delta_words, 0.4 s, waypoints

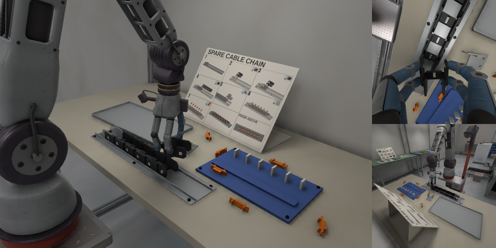R -38 409 757, 0 100 0, 33 0 94, 50, tips 18 -33 146, 18 33 146, -18 33 146, -18 -33 146. Base. Camera 1341, 1 42 91, 100 -3 0

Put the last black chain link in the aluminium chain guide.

R right 8 down 12 near 32 cw 25 tipright 1 close 15t500518495i500473492m500473492r500527492 B500500500
